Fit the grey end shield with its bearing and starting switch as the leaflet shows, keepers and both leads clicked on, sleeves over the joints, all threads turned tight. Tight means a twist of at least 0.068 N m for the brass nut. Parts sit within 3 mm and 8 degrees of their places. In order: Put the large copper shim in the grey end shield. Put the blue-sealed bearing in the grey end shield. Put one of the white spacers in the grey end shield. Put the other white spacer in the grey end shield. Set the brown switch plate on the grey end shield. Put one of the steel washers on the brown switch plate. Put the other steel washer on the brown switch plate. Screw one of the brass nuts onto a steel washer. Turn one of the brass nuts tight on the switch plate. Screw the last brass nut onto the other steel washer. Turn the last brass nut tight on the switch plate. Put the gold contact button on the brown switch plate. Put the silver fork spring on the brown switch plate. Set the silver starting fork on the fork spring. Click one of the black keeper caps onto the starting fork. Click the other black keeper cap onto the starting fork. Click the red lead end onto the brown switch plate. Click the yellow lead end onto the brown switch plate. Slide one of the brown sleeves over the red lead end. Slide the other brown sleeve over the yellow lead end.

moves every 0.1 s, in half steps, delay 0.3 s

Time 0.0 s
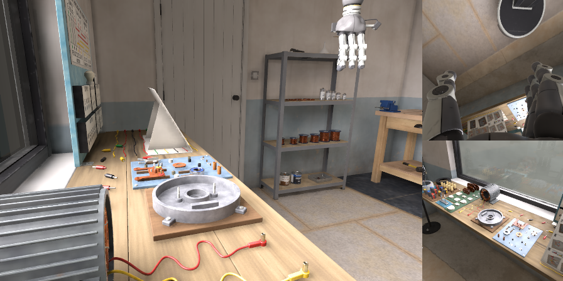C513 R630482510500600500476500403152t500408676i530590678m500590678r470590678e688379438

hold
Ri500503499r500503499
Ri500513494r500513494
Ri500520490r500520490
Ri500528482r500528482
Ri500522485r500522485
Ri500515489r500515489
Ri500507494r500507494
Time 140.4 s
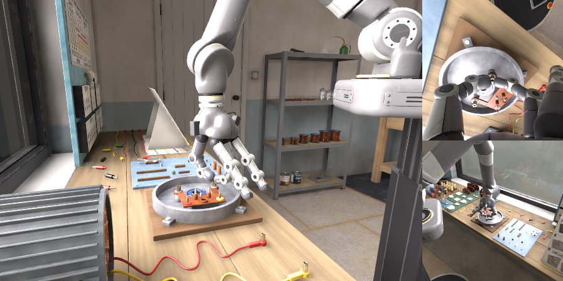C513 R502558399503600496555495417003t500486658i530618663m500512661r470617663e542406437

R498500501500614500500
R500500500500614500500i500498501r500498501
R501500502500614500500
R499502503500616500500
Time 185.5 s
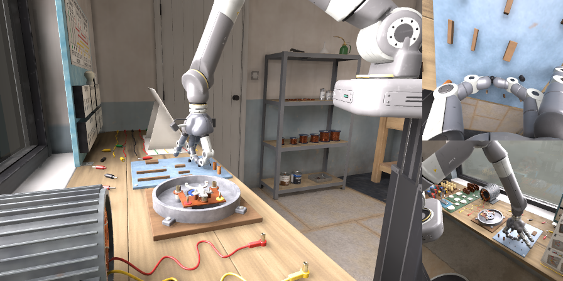C513 R490568465500600500447500585003t500485658i530620662m500511660r470619662e535415438

R500494500i500492505r500492505
R499484496i500492505r500492505
R501470487i500492505m500490494r500492505
R502464463500502500500i500492505r500492505
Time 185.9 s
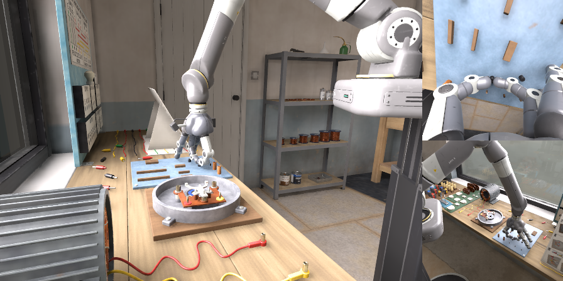C513 R490567465500600500447500585003t500485658i530610668m500511661r470610668e535415438

R503470428500504500500
R501476401500504500500
R499478387500506500500
R501480384500506500500
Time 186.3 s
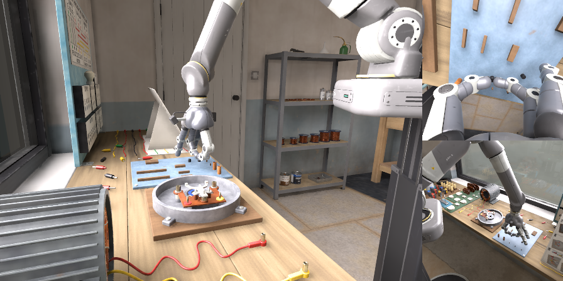C513 R490561456500600500448500586003t500485658i530601674m500511661r470601674e539409432

R503480385500506500500
R504482384499508498500
R501482384499508498500
R501482384500506500500
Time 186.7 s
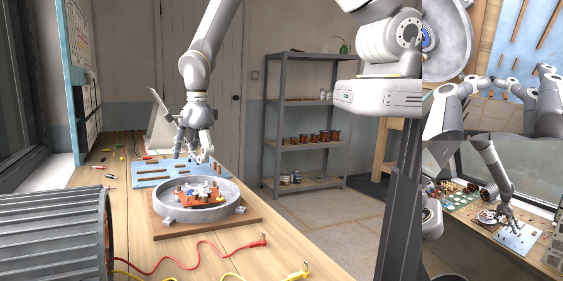C513 R490556431500600500453500588003t500485658i530600675m500511661r470600675e544405415

R503480382500506500500
R504480387499506498500
R501484393499506498500
R502490410
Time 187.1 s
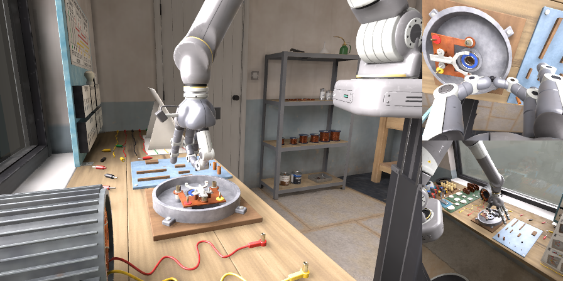C513 R491551401500600500458500591003t500485658i530600675m500511661r470600675e550403399

R502496431500502500500
R501502458
R501506483
R499508496
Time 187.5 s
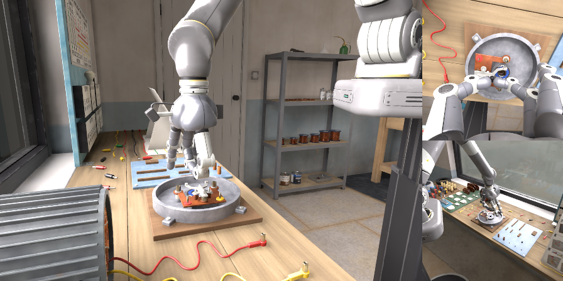C513 R492549384500600500461500592003t500485658i530600675m500511661r470600675e555404389

hold
hold
hold
hold
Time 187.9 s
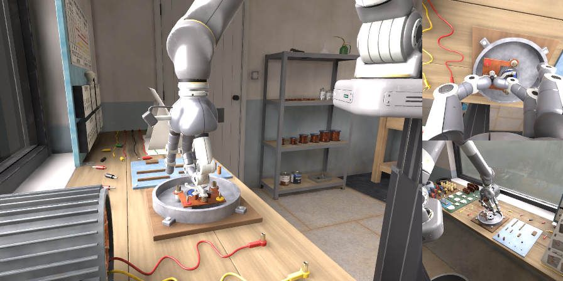C513 R491551382500600500461500592003t500485658i530600675m500511661r470600675e554405387

hold
R498506501
R498512501
R498514501
R500514500501500497500
R500512500
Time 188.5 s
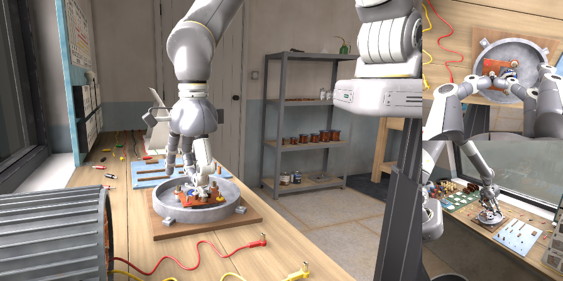C513 R491552382500600500461500592003t500485658i530600675m500511661r470600675e553406387

R500512500501500497500
R501514502
R501514502
hold
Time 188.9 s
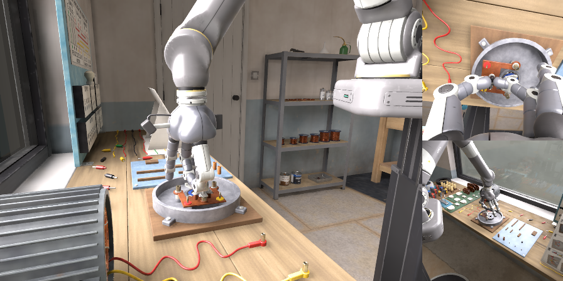C513 R491555382502600500461500592003t500485658i530600675m500511661r470600675e551409386

hold
R500506500
R500502500
R500498500
R500494500
hold
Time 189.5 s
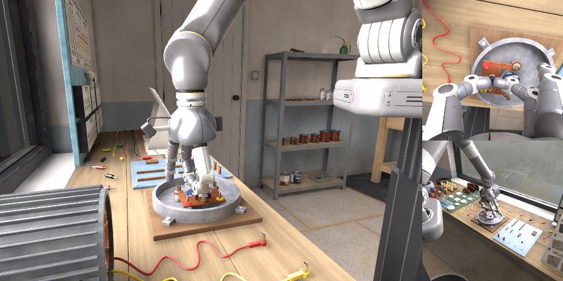C513 R491555382503600500461501592003t500485657i530600675m500512660r470600675e551409386

hold
hold
Rt500503498m500494497
Rt500500499m500499500
Rt500498500m500502500
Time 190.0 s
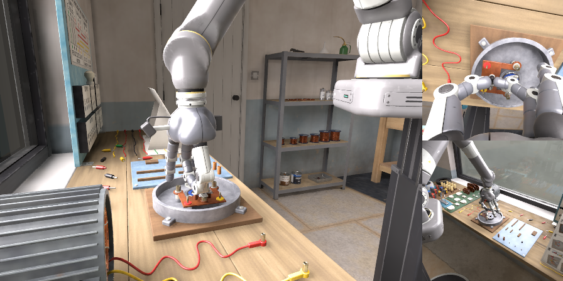C513 R491555382503600501461501592003t500485658i530600675m500511661r470600675e551409386

Rt500497500m500503500
R501500502t500496500i500502499m500505500r500502499
Rt500497500i500513492m500504500r500513492
Rt500499500i500514491r500514491
Ri500513491m500501499r500513491
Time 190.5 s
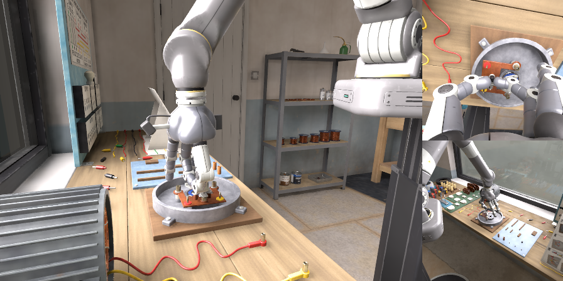C513 R491554382503600501461500592008t500483658i530600675m500514661r470600675e551408386

R499494506i500512491r500512491
R499482513i500511491r500511491
R497482538500496500500i500509493r500509493
R493496569500492500500
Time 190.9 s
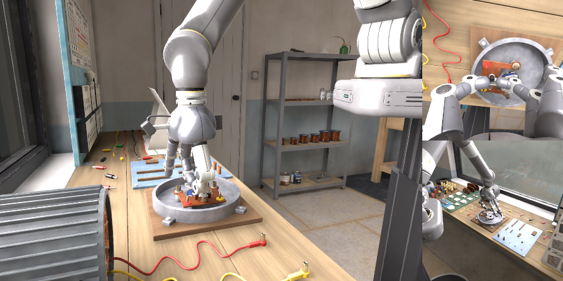C513 R491554382503600501461500592011t500482658i530615665m500516660r470615665e552408387

R489508594500488500500r500503498
R487512610500486500500i500501499
R487512614500484500500
R489512616500480500500r500501499
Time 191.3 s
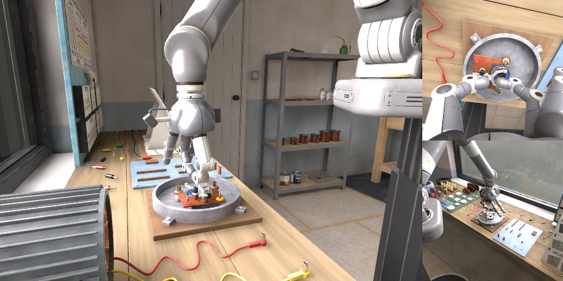C513 R490553396502600501456500590011t500482658i530624657m500516660r470625657e549406395

R487514614499478503500
R487514614499478503500
R487512614498478501500
R486512615500480500500
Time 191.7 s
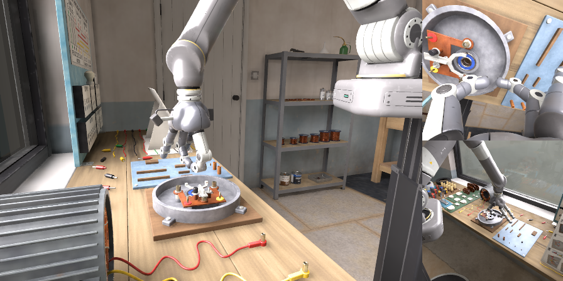C513 R487555418502600501444500583011t500482658i530625657m500516660r470623659e543407410

R487514614501480502500
R487514614499480503500
R489512613498482501500
R490512610500486500500
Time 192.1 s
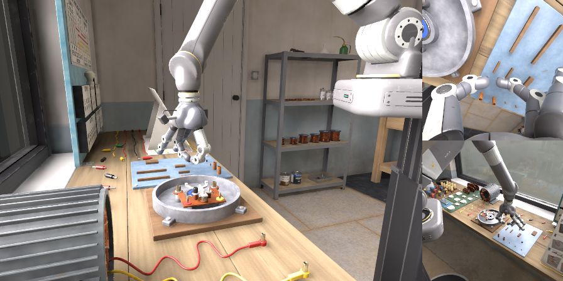C513 R484558444501600501431500573011t500482658i530625657m500516660r470623659e538410428

R490510593501488502500
R493508569501492502500
R495504549501496502500
R496502527
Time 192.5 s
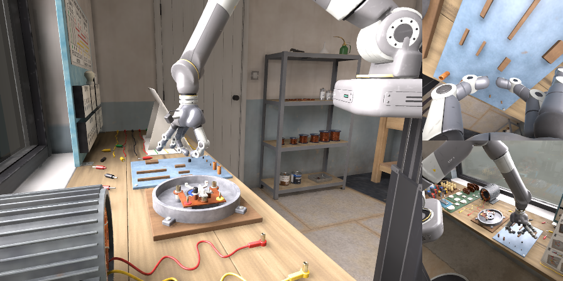C513 R482561468501600500422501563011t500482658i530625657m500516660r470623659e536415444

R498502511500500500500
R499500503
hold
hold
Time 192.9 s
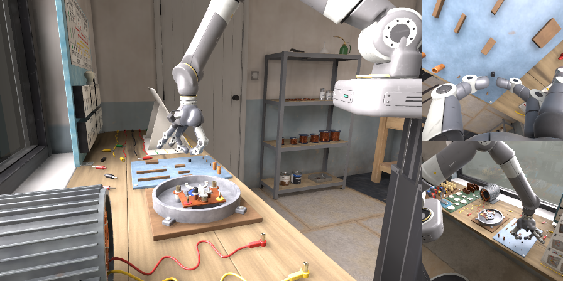C513 R481562478500600500420500560011t500482658i530625657m500516660r470623659e536417448

R500512500
R500524500
R500526500
R500522500
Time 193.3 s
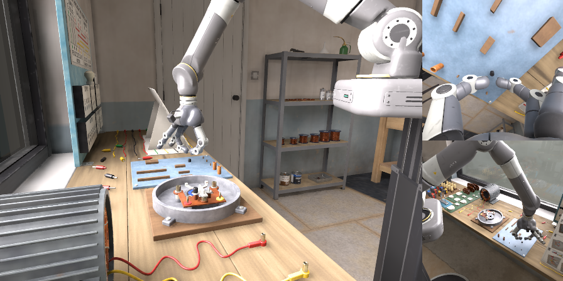C513 R481563478500600500420500560011t500482658i530625657m500516660r470623659e536418449

hold
hold
hold
hold
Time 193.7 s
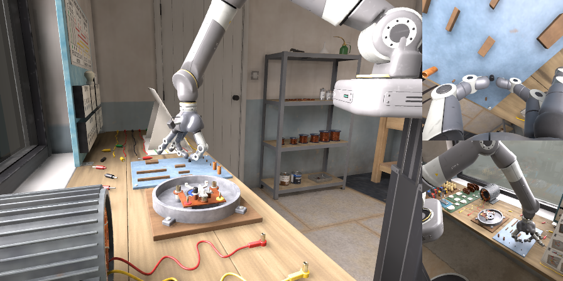C513 R480568478500600500420500560011t500482658i530625657m500516660r470623659e534421449

R500502500t500504500m500496500
Rt500505500m500495500
R500500500t500505500
Rt500504500m500495500
Rt500501500m500498500
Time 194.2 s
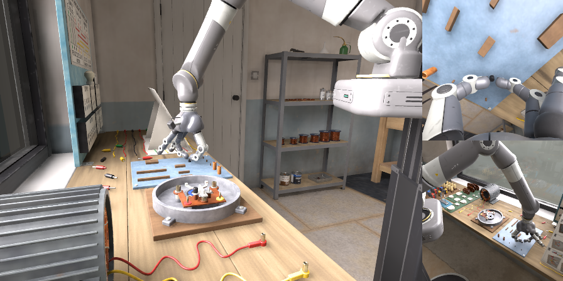C513 R481568478500600500420500560006t500484658i530625657m500514660r470623659e534421449

Rt500501498i500498501m500496498r500501499
Rt500503496i500494505m500493495r500497502
Rt500505496i500493506m500490494r500493506
Ri500492506r500491507
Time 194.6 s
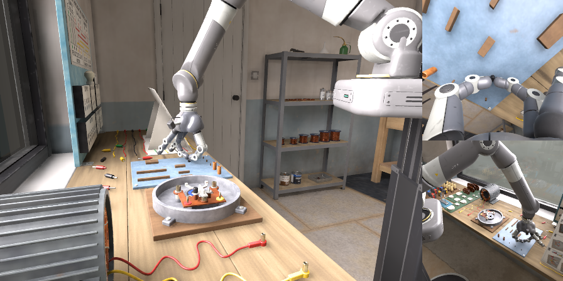C513 R480568478500600500420500560003t500486659i530624657m500512661r470623659e534421449

Rt500506497i500492506r500493505
Ri500492506r500494504
R500496500i500492505r500494504
R502492499i500492505r500493504
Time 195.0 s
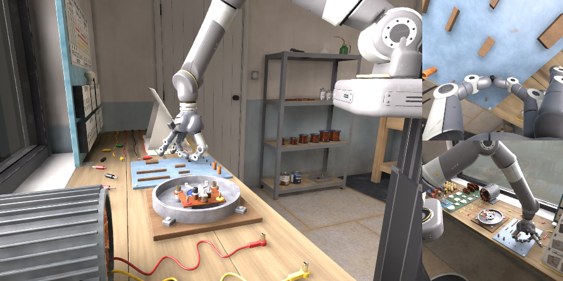C513 R481568478500600500420500560003t500485658i530615664m500512660r470613667e534421449

R501478494i500492505r500494504
R502468484500502500500i500492505r500495503
R508468454500504500500i500492505r500495502
R516476420500508500500i500493504r500498501
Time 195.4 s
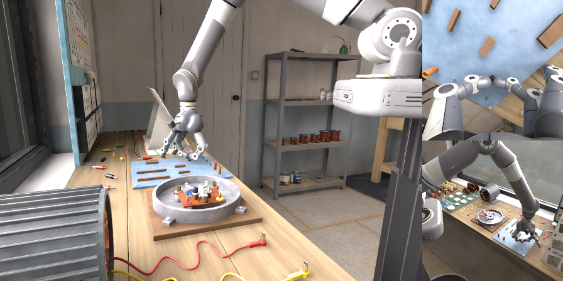C513 R481566477500600500420500560003t500485658i530606670m500512660r470605672e535419449

R519482398500512500500r500497501
R522484389500512500500i500498501r500496502
R524486388500514500500
R522486389499516498500
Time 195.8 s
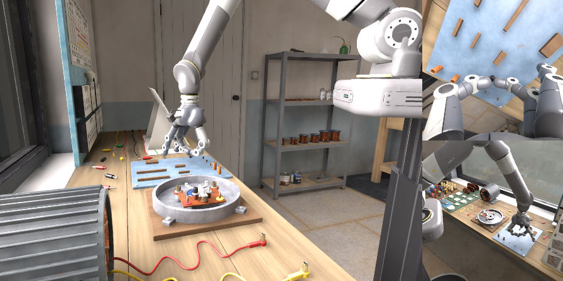C513 R484559459500600500425500566003t500485658i530597676m500512660r470601674e538411439

R521486387499518498500i500499500r500497501
R521486387500518500500
R523486386500516500500
R523486386499516498500i500498500r500499500
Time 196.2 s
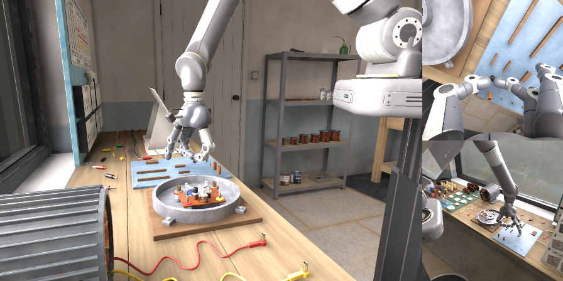C513 R489556434499600500434500575003t500485658i530596676m500512660r470596676e542405422

R522488389499516498500
R521486387499516498500
R521486392500514500500
R520488400500510500500
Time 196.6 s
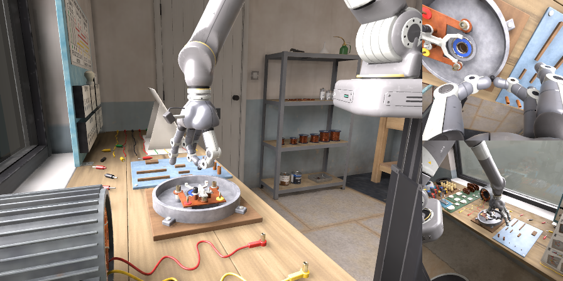C513 R494554411500600500443500582003t500485658i530594676m500512660r470594676e548402406

R516490420500506500500
R510492440500504500500
R507496464
R504498481
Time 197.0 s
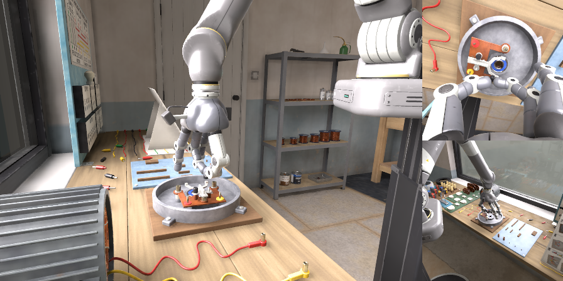C513 R498551390500600500451500587003t500485658i530594676m500512660r470594676e555401393

R500500493499500498500
R500500500
hold
hold
